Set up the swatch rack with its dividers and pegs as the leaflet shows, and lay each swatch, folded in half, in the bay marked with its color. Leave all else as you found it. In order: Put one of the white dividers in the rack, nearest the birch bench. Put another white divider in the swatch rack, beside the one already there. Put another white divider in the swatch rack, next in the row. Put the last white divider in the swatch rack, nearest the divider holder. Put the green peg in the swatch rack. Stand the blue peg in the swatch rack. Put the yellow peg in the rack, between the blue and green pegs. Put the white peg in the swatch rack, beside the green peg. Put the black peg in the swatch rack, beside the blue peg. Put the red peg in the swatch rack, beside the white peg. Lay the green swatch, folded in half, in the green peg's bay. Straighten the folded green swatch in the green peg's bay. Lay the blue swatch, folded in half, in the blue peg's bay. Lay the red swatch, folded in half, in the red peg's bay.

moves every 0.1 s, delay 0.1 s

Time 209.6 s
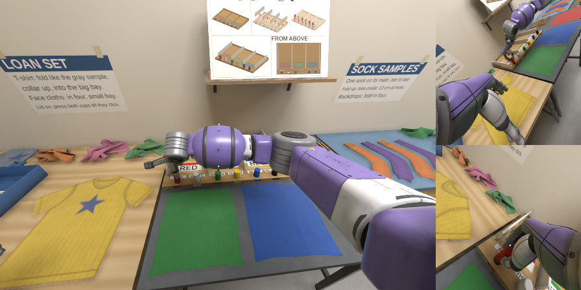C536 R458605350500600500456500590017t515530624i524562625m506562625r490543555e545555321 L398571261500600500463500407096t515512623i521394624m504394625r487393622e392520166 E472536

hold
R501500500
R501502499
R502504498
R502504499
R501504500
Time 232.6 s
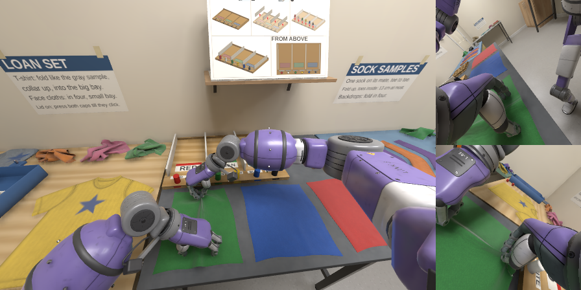C536 R483613332500600500400500490000t519537623i524551625m506544624r490543555e577554315 L487618290500600500400500490065t515493625i524414625m506413625r490460566e417587235 E472536

L500502500
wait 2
Lt500497500i500503500m500503500
Lt500495500i500505500m500505500
hold
Li500505500m500505500
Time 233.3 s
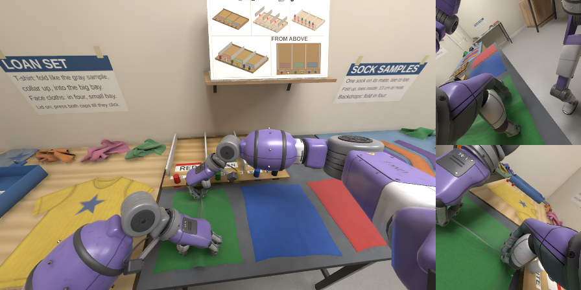C536 R483613332500600500400500490000t519537623i524551625m506544624r490543555e577554315 L487618290501600500400501490061t515492625i524417625m506415625r490460566e417587235 E472536

Lt500496500i500505500m500505500
Lt500496500i500505500m500505500
Lt500496500i500505500m500505500
Lt500496500i500505500m500505500
Lt500496500i500505500m500505500
Lt500496500i500505500m500505500
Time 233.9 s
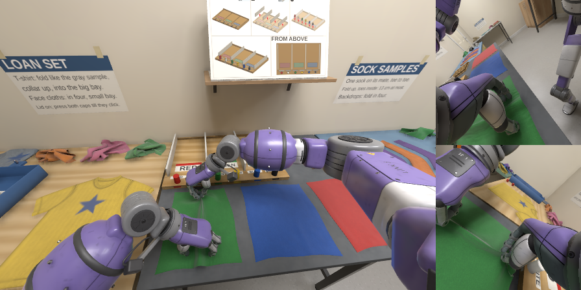C536 R483613332500600500400500490000t519537623i524551625m506544624r490543555e576554315 L487618290501600500400501490052t515488625i524422626m506420625r490460566e417587235 E472536

L499501499t500495500i500506500m500505500
Li500506500m500506500
L499502500t500495500i500506500m500506500
Lt500495500i500507500m500506500
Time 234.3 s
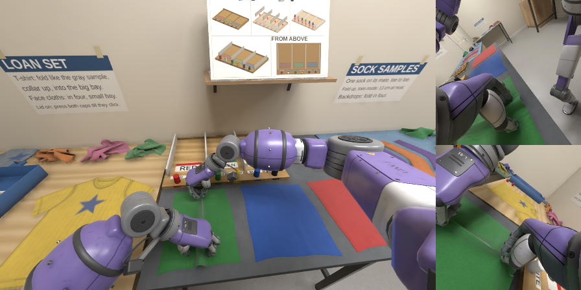C536 R483613332500600500400500490000t519537623i524551625m506544624r490543555e576554315 L487618290501600500400501490043t515484625i524426626m506426626r490460566e417587235 E472536

Lt500495500m500506500
L499502500t500495500i500503499m500506500
Lt500495500m500506500
Lt500494500m500506500
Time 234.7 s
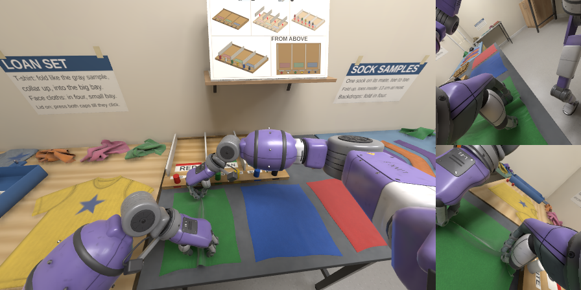C536 R483613332500600500400500490000t519537623i524551625m506544624r490543555e576554315 L487618290501600500400501490034t515479625i524428626m506433626r490460566e417587235 E472536

L499501500t500494500m500506500
Lt500493499m500506499
Lt500493499m500507499
Lt500494499m500506499
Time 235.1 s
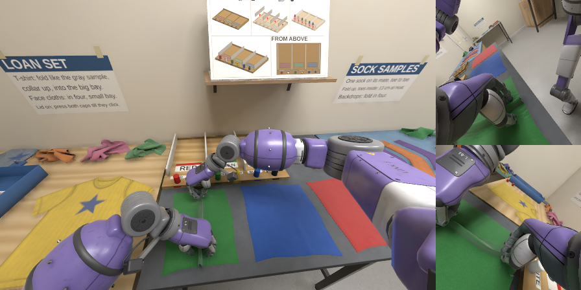C536 R483613332500600500400500490000t519537623i524551625m506544624r490543555e576554315 L487618290500600500400500490024t515473625i524430625m507439626r490460566e417587235 E472536

Lm500506500
Lt500496500m500506500
L500502500m500504499
Lt500497500m499500499
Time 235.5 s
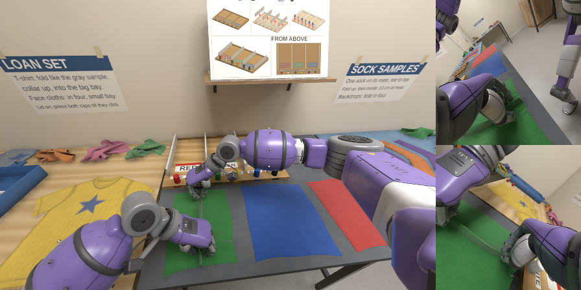C536 R483613332500600500400500490000t519537623i524551625m506544624r490543555e576554315 L487618290500600500400500490016t515468624i524430625m507444626r490460566e417587235 E472536

L499501499t500496500
hold
L499501500t500496500
L500502500t500496500
hold
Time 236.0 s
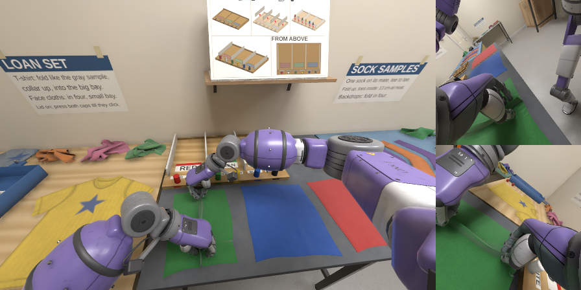C536 R483613332500600500400500490000t519537623i524551625m506544624r490543555e577554315 L487618290500600500400500490012t515464624i524429625m506443625r490460566e417587235 E472536

L500501500t500495500
Lt500495500
Lt500494499
Lt499492499
hold
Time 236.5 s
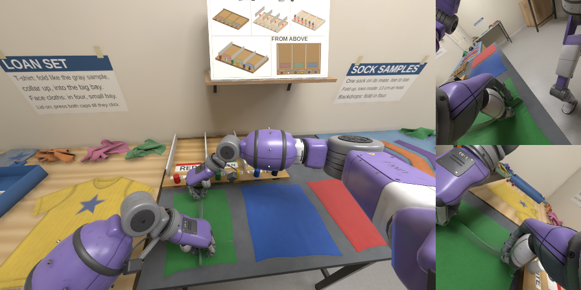C536 R483613332500600500400500490000t519537623i524551625m506544624r490543555e577554315 L487618290500600500400500490010t515462625i524430625m506443625r490460566e417587235 E472536

hold
hold
L501501500t501489495i499504499m500504498r500500499
Lt502482493i499508499m500507497r500500497
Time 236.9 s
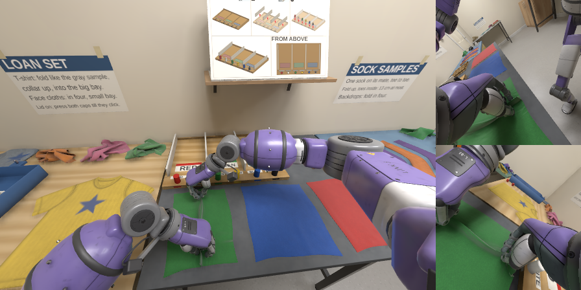C536 R483613332500600500400500490000t519537623i524551625m506544624r490543555e577554315 L487618290500600500400500490008t515459626i524430625m506443625r490460566e417587235 E472536

Lt502480491i499509498m500509496
Lt501483492r500500497
Lr500500497
L500501500m499510496r500500497
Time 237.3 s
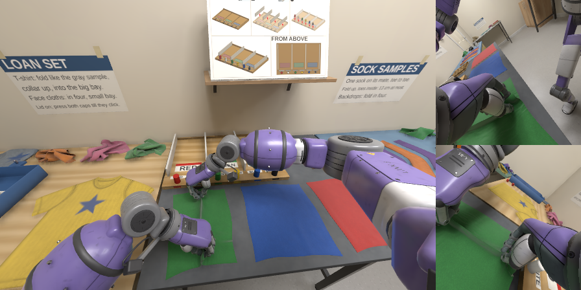C536 R483613332500600500400500490000t519537623i524551625m506544624r490543555e576554315 L487618289500600500400500490000t516453623i523436624m506443625r490460563e417587235 E472536

L500502500r500500497
L500502500r500499497
hold
Lr500499498
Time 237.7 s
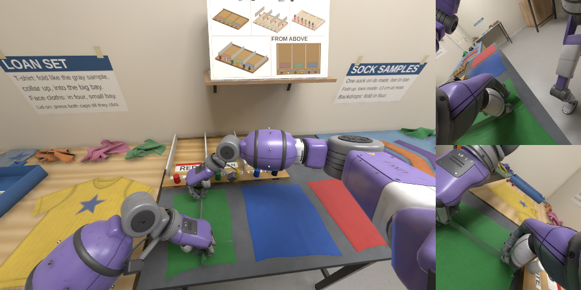C536 R483613332500600500400500490000t519537623i524551625m506544624r490543555e577554315 L487618290500600500400500490000t517452623i523437624m506443625r490460559e417587235 E472536

L500502500r500499498
hold
Lr500499499
R500499501 Lr500499499
R502496501 L500499500
R503491501501500501500 L500495500
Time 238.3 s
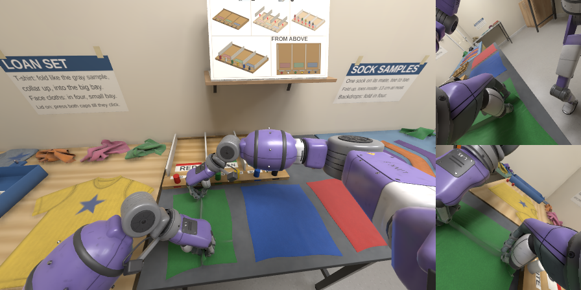C536 R483613332500600500400500490000t519537623i524551625m506544624r490543555e577554315 L487618290500600500400500490000t517452623i523437624m506443625r490458556e417587235 E472536

R503484501502499502500 L500489500500499501500
R502479500502499504500i497491496 L500485500
R502478500502500504500t499519493 L500485500501500500500
R502477500502500504500 L500485500
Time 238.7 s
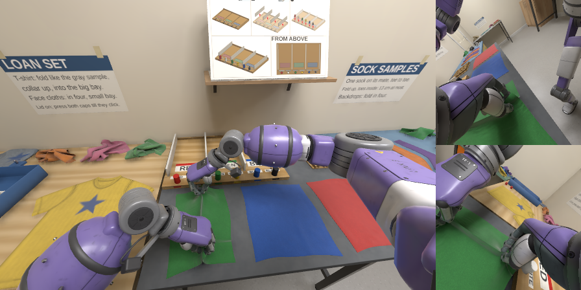C536 R484607332496600502401497490000t519537623i524551625m506544624r490543555e580551314 L487614290499600500401499489000t517452623i523437624m506443625r490457556e417585237 E472536

R501477500502500505500 L500485499501500500500
R501477501503500505500 L500484499
R501479500504499506500 L500484499501500500500
R502480500504499507500t499519492 L500484500501500500500
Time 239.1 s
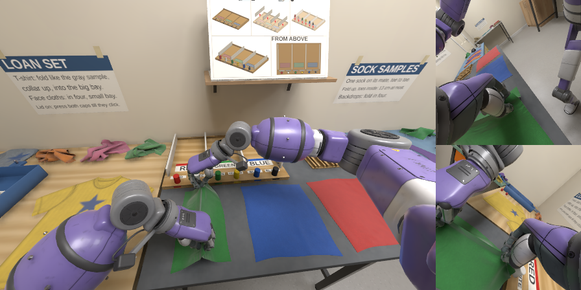C536 R484597332490599506401490490000t519538623i524552625m506545624r490543555e584548313 L487607290500600502401500489000t517452623i523437624m506443625r490457556e416583239 E472536

R502484500504499507500 L500485499501500500500
R501487501504498507500 L500485499501500500500
R501489501504498507500 L500485499502500500500
R501490500504499507500 L501485499502500501500
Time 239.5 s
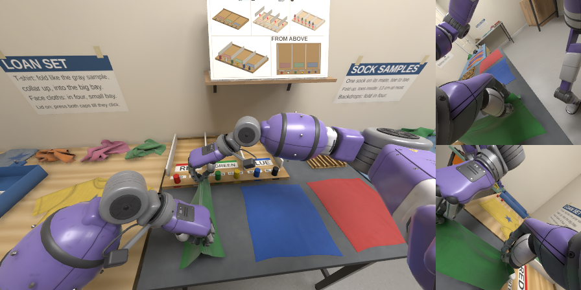C536 R485589332479597512403481487000t519538623i524552625m506545624r490543555e588547310 L487600290500600504401500489000t517452623i523437624m506443625r490457556e415581241 E472536

R502489500504499507500 L500484499502500501500
R502490500504498507500 L500484499503500500500
R501490501504498507500 L500484500504500500500
R501490500504499508500 L500485500504500500500
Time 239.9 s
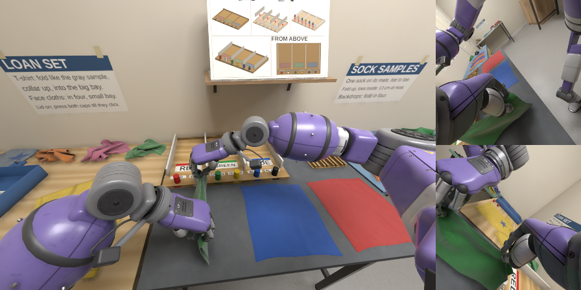C536 R485585332469594517406472483000t519538623i524552625m506545624r490543555e592546308 L487593290499600508401500489000t517452623i523437624m506443625r490457556e414578243 E472536

R501490500504499508500 L501485500504500500500
R501491500505498507500 L501484499504500501500
R501491500504498507500 L500484499505500501500
R502491500504499507500 L500485500504501500500
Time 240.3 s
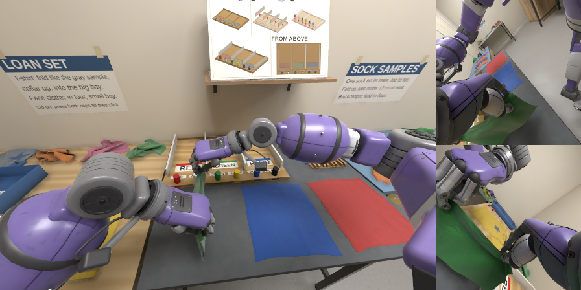C536 R485580332459588522410463479000t519538623i524551625m506545624r490543555e596545305 L487586290498599515401500489000t517452623i523437624m506443625r490457556e413575245 E472536

R501493500503499506500 L500488500503500500500
R501495500502499504500 L500491499502500500500
R500497500
L500498500501500500500
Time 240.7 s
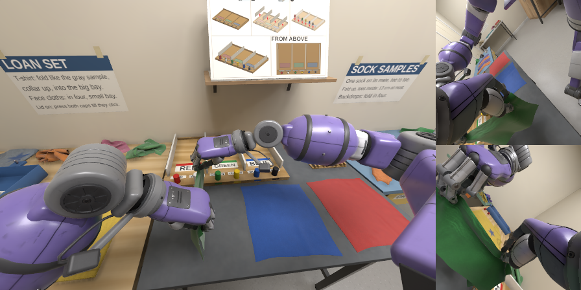C536 R485577332451583525413456476000t519538623i524551625m506545624r490543555e599545303 L487581290498598520401500489000t517452623i523437624m506443625r490457556e413573247 E472536

hold
L500500500
hold
hold
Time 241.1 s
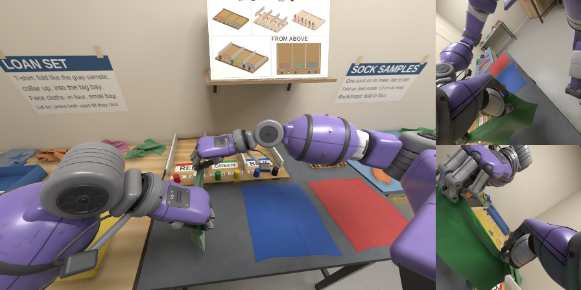C536 R485576332451583525414456476000t519538623i524551625m506545624r490543555e599544303 L487581290498598521401500489000t517452623i523437624m506443625r490457556e413573247 E472536

hold
hold
hold
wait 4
R500497500501500501500 L500496500
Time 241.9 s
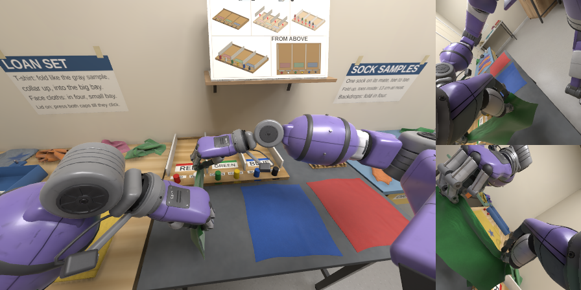C536 R485576332451583525414456476000t519538623i524551625m506545624r490543555e599544303 L487581290498598521401500489000t517452623i523437624m506443625r490457556e413573247 E472536

R500493499502499503500 L500492500
R501492499502499503500e503495498 L500490500
R501492499502499502500 L500490500
R500491499502499502500 L500491500
